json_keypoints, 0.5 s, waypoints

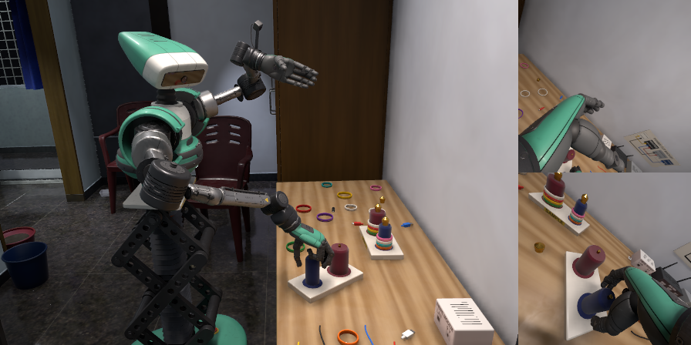R 479 -296 90, 0 -1 -100, 100 -1 0, 56, tips 15 11 124, 24 82 125, 7 82 125, -10 40 66, -21 39 59. L 458 -63 611, 50 -84 -20, -80 -54 26, 96, tips 15 12 123, 21 -106 124, 4 -106 125, -13 -107 122, -28 -104 102. Base. Camera 397 -1356 742, -5 94 -33, 100 4 -4
{"right": {"points": [478.8, -294.2, 210.0, 441.0, -295.7, 90.0, 516.5, -296.3, 90.0], "thumb": [15.2, 11.4, 124.3], "index": [23.7, 81.9, 125.3], "middle": [6.7, 82.0, 125.4], "ring": [-9.7, 39.8, 65.9], "little": [-21.5, 39.3, 59.2]}, "left": {"points": [398.6, 38.2, 635.2, 411.8, -94.1, 625.8, 505.0, -31.8, 595.9], "thumb": [15.0, 12.0, 123.1], "index": [21.1, -105.7, 124.2], "middle": [4.0, -106.2, 125.3], "ring": [-12.6, -106.9, 121.5], "little": [-28.1, -104.4, 102.2]}, "base": [0.0, 0.0, 0.000]}

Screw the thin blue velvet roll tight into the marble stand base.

{"right": {"points": [480.4, -296.4, 210.4, 450.4, -320.1, 90.5, 510.7, -274.3, 90.3], "thumb": [15.3, 11.5, 124.3], "index": [23.7, 82.0, 125.3], "middle": [6.6, 82.1, 125.4], "ring": [-9.8, 39.8, 66.0], "little": [-20.7, 38.6, 59.2]}, "left": {"points": [399.3, 38.3, 635.0, 412.6, -94.0, 625.5, 505.7, -31.6, 595.5]}, "base": [0.2, 0.0, 0.000]}
